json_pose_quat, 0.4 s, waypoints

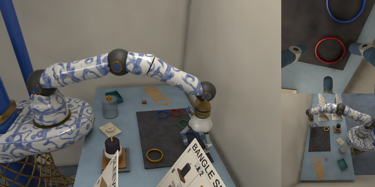R 680 -145 62, 1 -1 -100, 97 -23 1, 77, tips 0 -46 147, 41 24 147, -40 23 147. Base. Camera 395 -754 673, 7 86 -50, 100 -9 -2
{"arm": {"position": [0.680, -0.145, 0.062], "rotation": [0.007, 0.786, 0.619, 0.003], "gripper": 0.077, "thumb": [0.000, -0.046, 0.147], "index": [0.041, 0.024, 0.147], "middle": [-0.040, 0.023, 0.147]}, "base": [0.000, 0.000, 0.000]}

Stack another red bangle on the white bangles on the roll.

{"arm": {"position": [0.686, -0.147, 0.022], "gripper": 0.075, "index": [0.040, 0.023, 0.147], "middle": [-0.039, 0.023, 0.147]}}
